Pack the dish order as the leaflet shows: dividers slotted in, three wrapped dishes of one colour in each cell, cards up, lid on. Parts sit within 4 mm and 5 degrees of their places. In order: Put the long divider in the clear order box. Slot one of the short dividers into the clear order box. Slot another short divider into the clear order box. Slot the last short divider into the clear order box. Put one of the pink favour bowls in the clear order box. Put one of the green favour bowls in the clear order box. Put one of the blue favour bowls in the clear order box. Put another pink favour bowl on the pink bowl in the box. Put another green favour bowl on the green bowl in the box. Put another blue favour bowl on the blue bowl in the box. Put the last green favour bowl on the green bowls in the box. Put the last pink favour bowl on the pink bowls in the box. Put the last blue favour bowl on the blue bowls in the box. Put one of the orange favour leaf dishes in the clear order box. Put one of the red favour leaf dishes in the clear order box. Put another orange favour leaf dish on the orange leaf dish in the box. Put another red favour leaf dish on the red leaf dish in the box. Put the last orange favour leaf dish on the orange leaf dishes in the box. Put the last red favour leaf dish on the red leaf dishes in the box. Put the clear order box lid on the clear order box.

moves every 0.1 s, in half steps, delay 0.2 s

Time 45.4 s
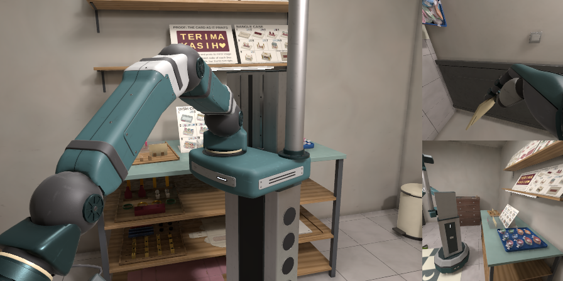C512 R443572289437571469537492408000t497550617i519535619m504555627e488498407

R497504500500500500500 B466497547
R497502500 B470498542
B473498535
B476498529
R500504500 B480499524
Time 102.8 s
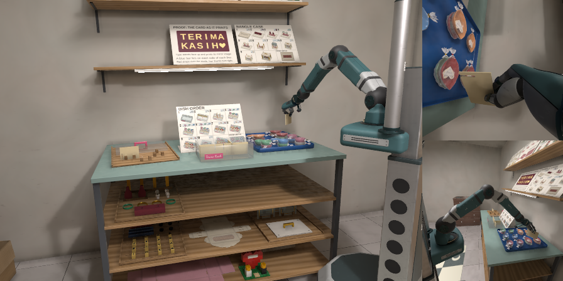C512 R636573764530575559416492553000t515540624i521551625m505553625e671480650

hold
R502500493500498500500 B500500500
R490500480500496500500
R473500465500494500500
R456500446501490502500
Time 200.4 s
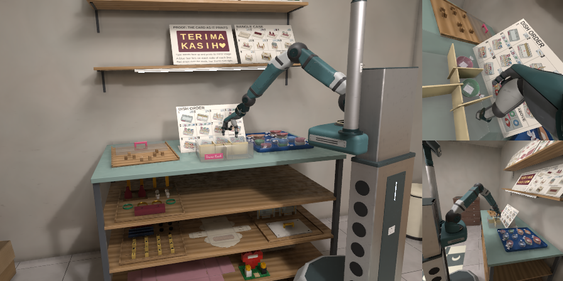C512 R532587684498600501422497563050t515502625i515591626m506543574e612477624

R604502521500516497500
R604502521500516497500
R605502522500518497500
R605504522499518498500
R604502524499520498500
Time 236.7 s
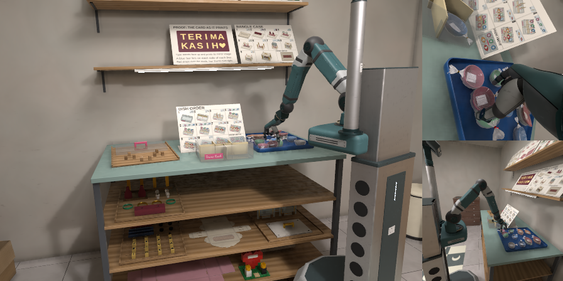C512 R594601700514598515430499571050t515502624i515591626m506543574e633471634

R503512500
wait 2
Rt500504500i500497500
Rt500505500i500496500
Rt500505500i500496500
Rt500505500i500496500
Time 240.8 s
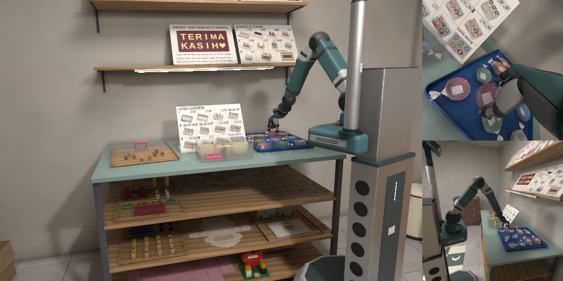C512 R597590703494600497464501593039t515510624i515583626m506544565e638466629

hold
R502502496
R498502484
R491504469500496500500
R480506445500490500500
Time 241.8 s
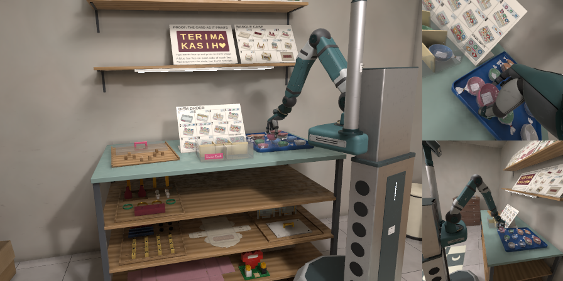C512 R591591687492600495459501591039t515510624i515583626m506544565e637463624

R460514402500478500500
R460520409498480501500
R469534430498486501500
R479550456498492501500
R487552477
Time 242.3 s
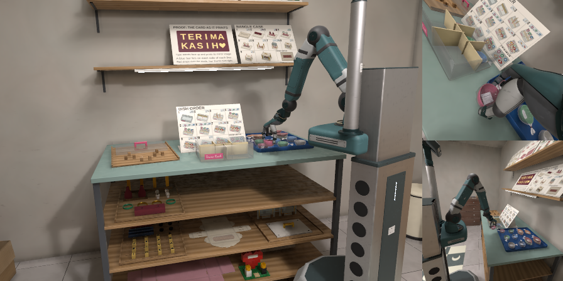C512 R582595663493600494442501581039t515510624i515583626m506544565e631461616

R493546488
R495532491
R498522494
hold
hold
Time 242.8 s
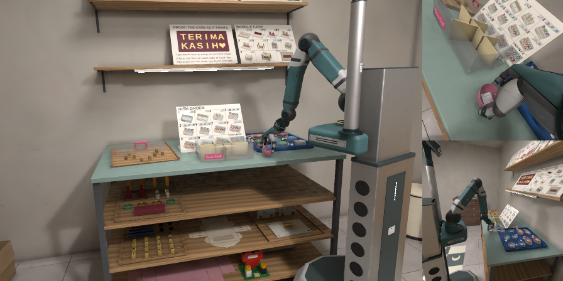C512 R580606658493599493439502579039t515510624i515583626m506544565e623468622

R498500494
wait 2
Rt500502500i500498500
Rt500499500i500501500
Rt500497500i500503500
Rt500495500i500505500
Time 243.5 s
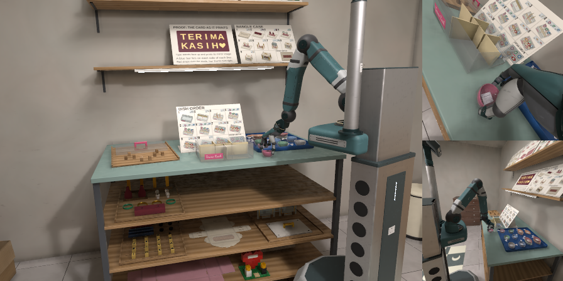C512 R580607658493599493439501579039t514510624i515584626m506544565e622469623

Rt500493500i500506500m500499504
Rt500495500m500500506
R498492497m500500506
R499478496m500500505
R502464496499498496500m500500504
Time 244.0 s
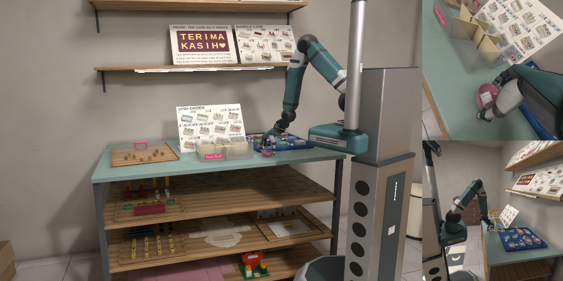C512 R580607658493599493439501579050t514503625i515591626m506544569e622469623

R508454497497496490500
R517460502494492482500
R525476506492488476500t501500500
R526490508489486473500
R527492509486484473500
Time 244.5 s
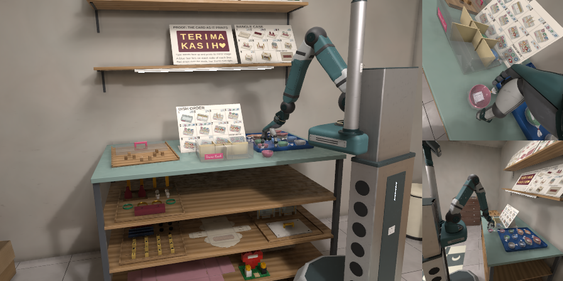C512 R582598659500600490437508577050t514502625i515591626m506544574e629462617

R527492509486486475500
R527492509487486477500
R522496506489488483500
R515498503491492489500
R508500501495496494500
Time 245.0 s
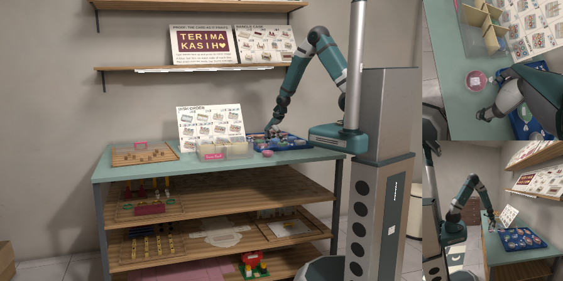C512 R591595661525595481431531566050t515502625i515591626m506544574e632461617

hold
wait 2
R500500497
R500500497500502500500
hold
R500500497
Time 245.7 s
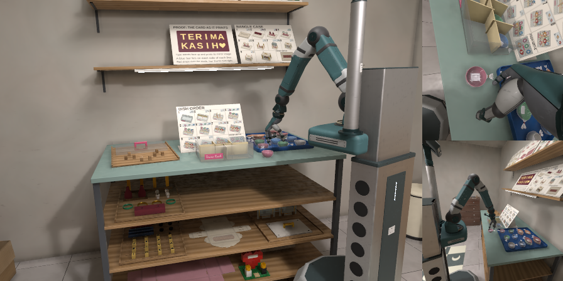C512 R593595662531593478431538562050t515502625i515591626m506544574e633461618

hold
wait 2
R496514495
R494532495501500502500
R493544498
R494548499
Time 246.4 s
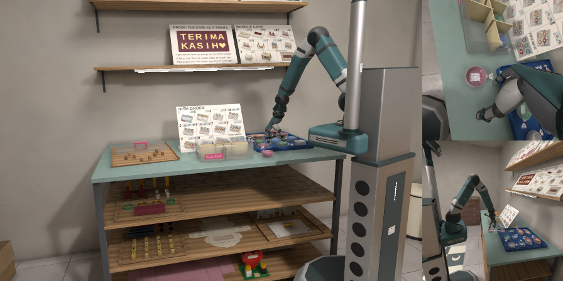C512 R593595662531593478431538562050t515502625i515591626m506544574e632462619

R480536500
R460516500498502501500
R451504495
R453500488500502503500
R465500487
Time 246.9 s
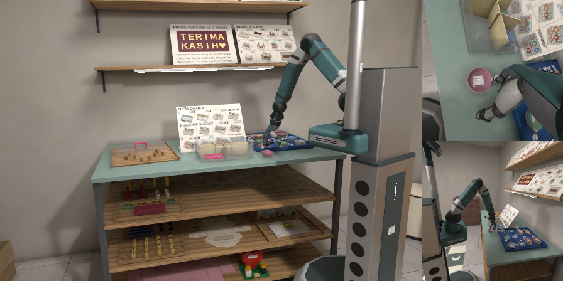C512 R589605663530593478431537562050t515502625i515591626m506544574e625468624

R480498490
R494482492501500502500
R501462494504500502500
R503458490509502508500
R501466484516504518500
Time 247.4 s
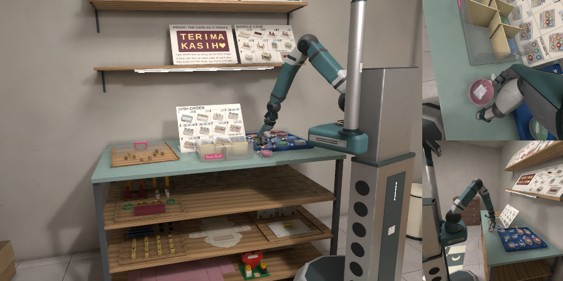C512 R580603661528593476431537562050t515502625i515591626m506544574e623468622

R497478480521504524500
R496488478524504527500
R497494480522504526500
R497494480520504525500
R497496482515502519500
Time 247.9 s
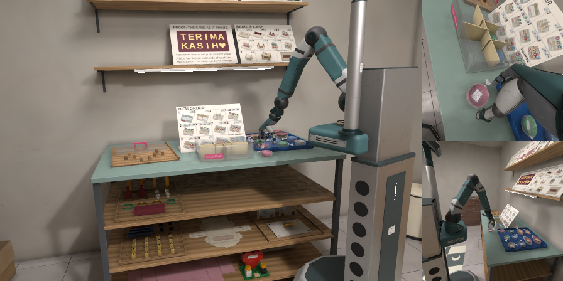C512 R580595659511599490428515568050t515502625i515591626m506544574e629461615

R496498485510500513500
R497502490506500508500
R497502492
hold
hold
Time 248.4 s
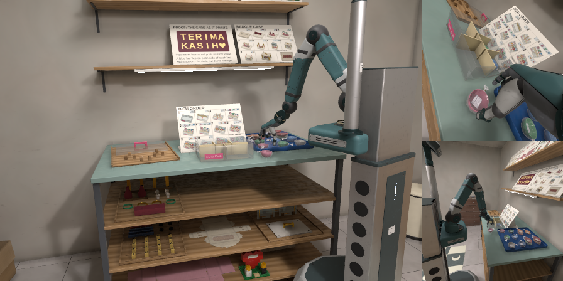C512 R579594657496600502429495570050t515502625i515591626m506544574e630461614

R498502494
R498514497500502500500
R497530500498504501500
R496544501
R494550499
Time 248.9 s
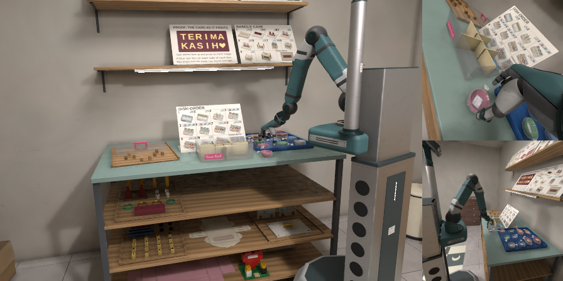C512 R579596657495600502429495571050t515502625i515591626m506544574e629461614

R498544497
R498532494500500500500
R498516494
hold
R498502497
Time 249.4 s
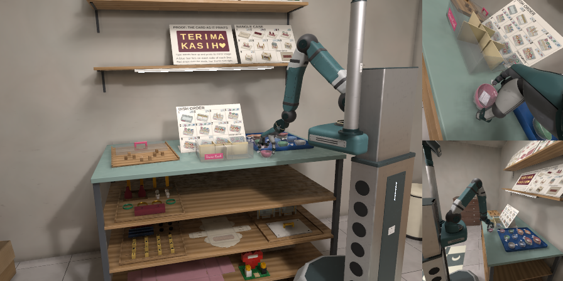C512 R579606658495600501430496571050t515502625i515591626m506544574e621469622

hold
Rt500503500i500498500
Rt500504500i500496500
Rt500504500
Rt500504500i500496500
Rt500504500i500496500
Rt500504500i500496500
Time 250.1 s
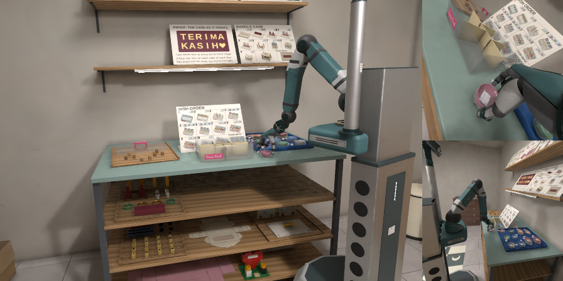C512 R578607658495600501430495571045t515506625i515587626m506544574e621470622

Ri500496500
Rt500501500i500498500
Rt500505500i501495500m500500498
Ri501494500m500500497
Rt500506500i500493500m500500497
Rt500506500i500493500m500500497
Rm500500497
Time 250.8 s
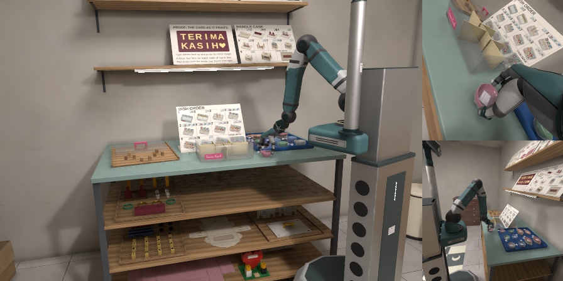C512 R578607658495600501430495571040t515509625i515584626m506544572e621470622

R498500494m500500497
R498486494t501507500m500500497
R498466494499500498500
R496444495m500500497
R495428496
R474424500500498500500
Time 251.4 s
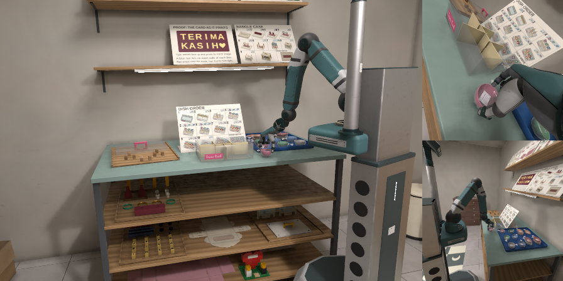C512 R578603658495600501430496571040t515509625i515583626m507544567e623467620

R448430505500494500500
R421446513502490499500
R405462515502488499500
R400472514500490500500
R397476514501490502500
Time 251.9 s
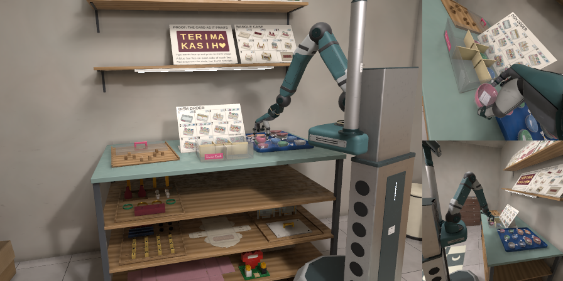C512 R569585660495600501427496568040t516509625i515583626m507544565e632459610

R395482515501490502500
R394486513501492502500
R394490513501492502500
R394494513501492502500
R397498514501492502500
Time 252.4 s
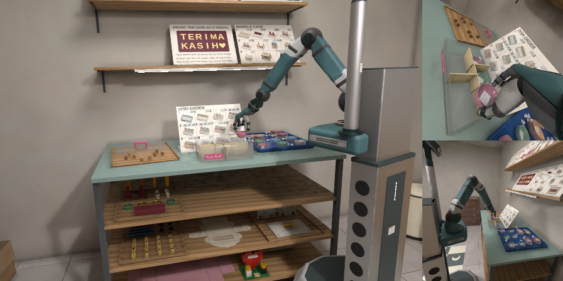C512 R542579666496600500421496561040t516509625i515583626m507544565e622464613

R394502513501492502500t499506500m500501500
R395508515501494502500
R397512514502494503500
R403514512502494503500
R410516511
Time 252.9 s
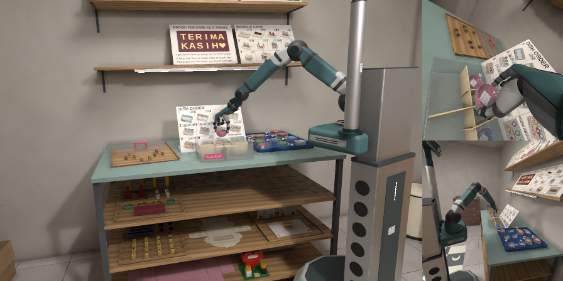C512 R514579672496600500416497555040t515509625i515583626m507545565e607478618

R429514506501498502500
R453512501501498502500
R476506498
hold
hold
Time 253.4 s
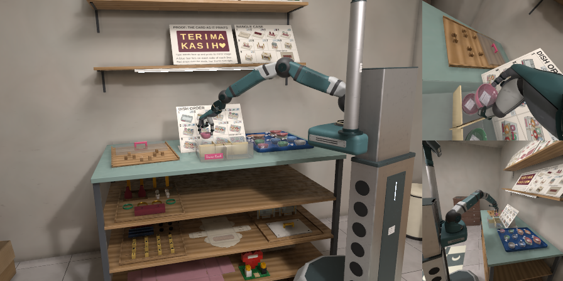C512 R494582676496600500414496551040t515509625i515583626m507545565e595496622

hold
R500506490
R500520490501500502500
R500536490502502503500
R500546490
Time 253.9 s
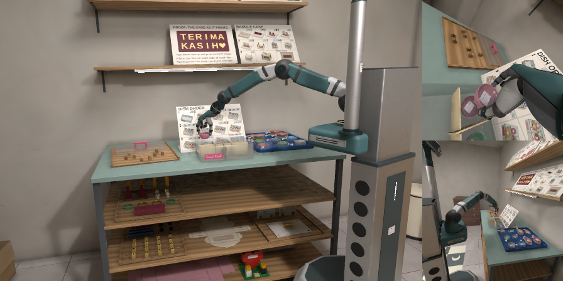C512 R493583677495600500414495551040t515509625i515583626m507545565e595497622

R501550492
R500548493
R500544493
R498532491
R500522490
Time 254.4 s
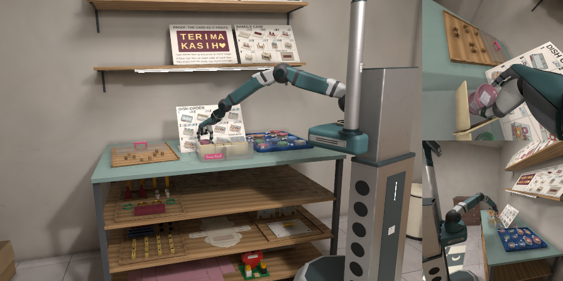C512 R493593677493600501415494552040t515509625i515583626m507545565e593502623

R500516490
R501512492
R500506493
hold
hold
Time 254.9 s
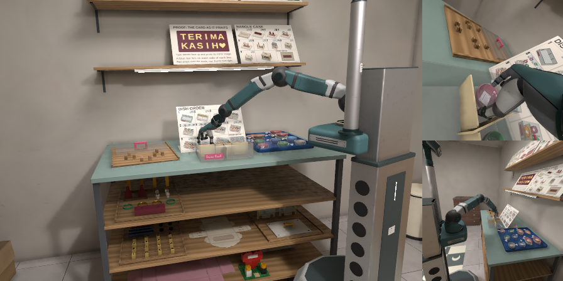C512 R493600677493600501415494552040t515509625i515583626m507545565e591506624

Rt501506500i501495500
Rt500502500i500498500
Rt500499500i500501500
Rt500497500i500503500
Rt500497500i500503500
hold
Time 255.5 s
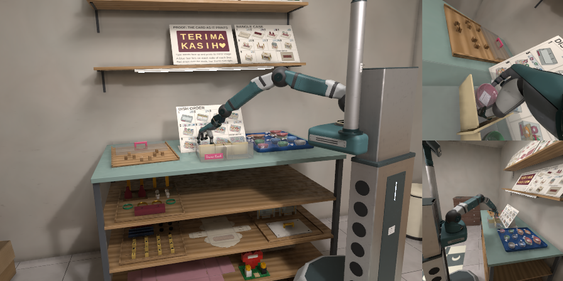C512 R493600677493600501415494552042t515508625i515585626m507545565e591506624

Rt500499500i500502500m500499502
R500490490m500499505
R500478490m500499507
R498462491m500500506
R500450493m500500504
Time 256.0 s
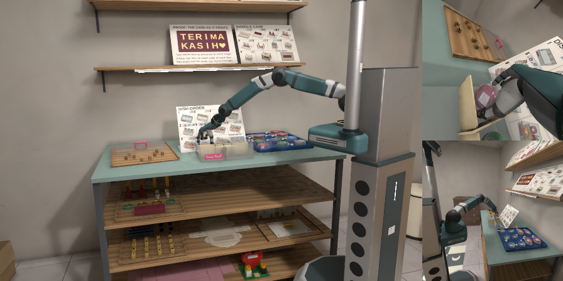C512 R493600677493600501415494552046t515505625i515588626m507544567e592505624

R500450493
R501460492m500500501
R498478491m500500501
R498490491
hold
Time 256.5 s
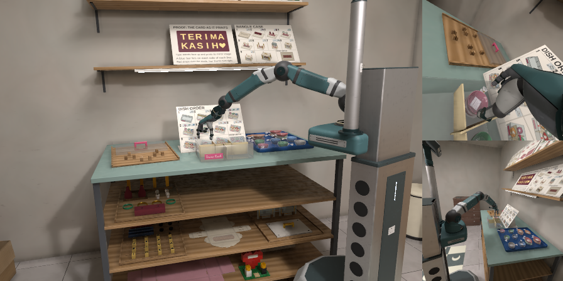C512 R493588677493600501415494552046t515505625i515588626m506544573e594499622

hold
Rt500497500i500503500
R514502495
R534502499502504499500
R559500505502506499500
R579498510500508497500
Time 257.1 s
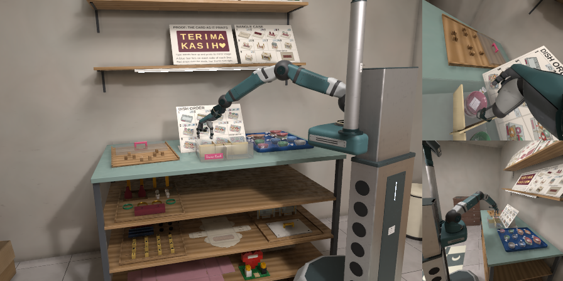C512 R494587677493600501415494552049t515503625i515590626m506544574e595497622

R591500513500510497500
R601502516500512497500
R603502516500514497500
R605502518500514497500
R603504519499514496500
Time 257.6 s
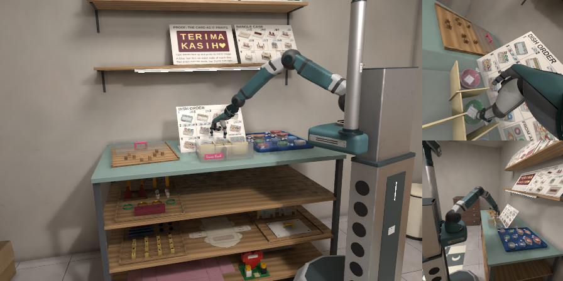C512 R515587682495600502419494558050t515503625i515591626m506544574e604484623

R604504521499514496500
R604504521500514497500
R606504520500516497500
R607506521499516496500
R607506524499516496500
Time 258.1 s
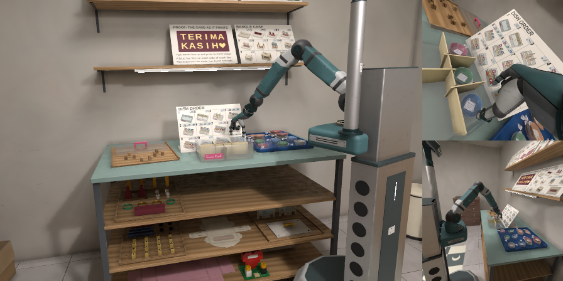C512 R541588687496600502426496567050t515503625i515591626m506544574e617474625

R605506522500516497500
R608506523500518497500
R608506523498520497500
R607508524498520497500
R608508525500520497500
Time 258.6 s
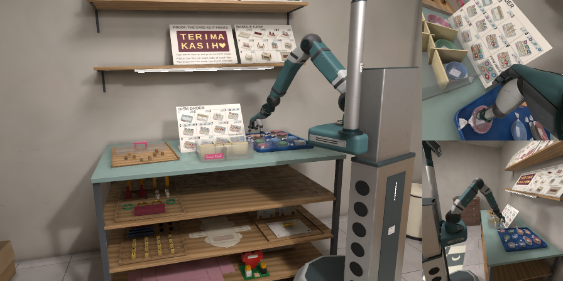C512 R569589694498600502437497578050t515503625i515591626m506544574e628468626

R610510524500520497500
R604508524500520497500
R597508521499518498500
R578508516499514498500
R557506512499510498500
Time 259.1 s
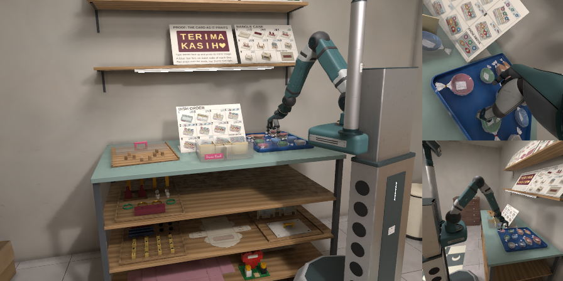C512 R599591701500600501454499589050t515503625i515591626m506544574e639465629

R535502506
R518502504
hold
hold
R506500498500500500500
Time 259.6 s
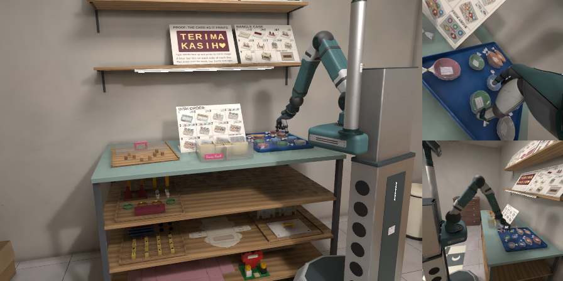C512 R610592703502600501462500592050t515503625i515591626m506544574e643465631

R511500491496500498500
R521502484489500496500
R532504476481500492500
R543504467473500488500
R550504459469502486500
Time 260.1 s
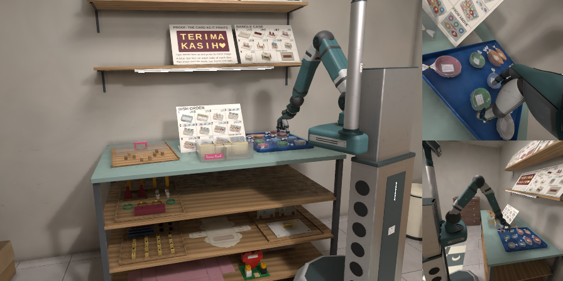C512 R612592702504600497462504592050t515503625i515591626m506544574e644465630

R551508458467502487500
R543522464471502489500
R533538474480502493500
R524548489488500497500
R518546504
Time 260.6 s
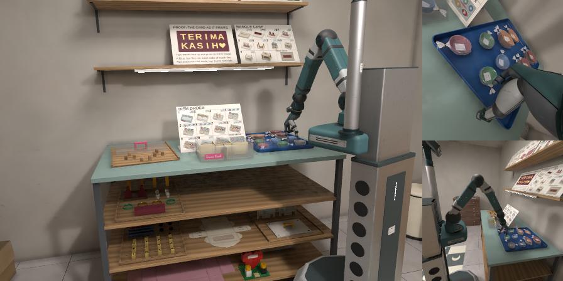C512 R624595691515595472465532588050t515503625i515591626m506544574e647464630

R517530522499500498500
R518512539502498499500
R513502540
R508500534
R506492518
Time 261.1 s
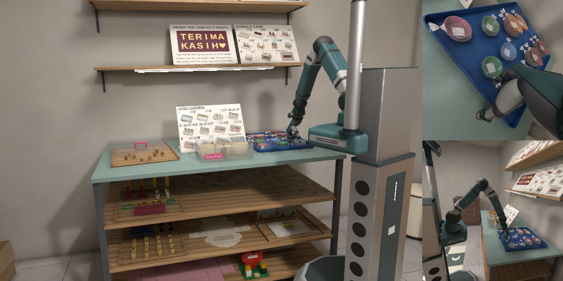C512 R627604693517593466466538586050t515503625i515591626m506544574e646470638

R506482501
R495466496508500504500
R481454505515502506500
R468464514523502510500
R461482522530502512500
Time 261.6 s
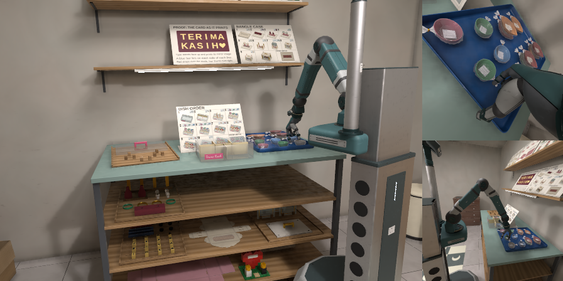C512 R628600699517594469466535587050t515503625i515591626m506544574e647469637

R457492523531502514500
R460494520529502515500
R468496517524500512500
R479498511517500509500
R489500506
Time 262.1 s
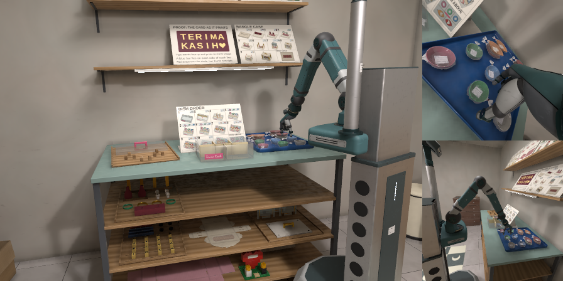C512 R616594706506600493465509593050t515503625i515591626m506544574e645466633

hold
R503502498501500502500
hold
hold
hold
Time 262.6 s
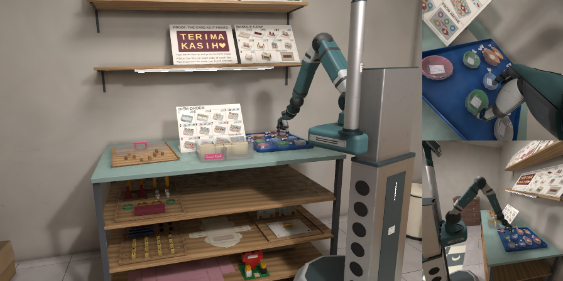C512 R613594708501600500465500594050t515503625i515591626m506544574e644467633

R504512499
R506530498
R506544498498502501500
R506550498
R504542499
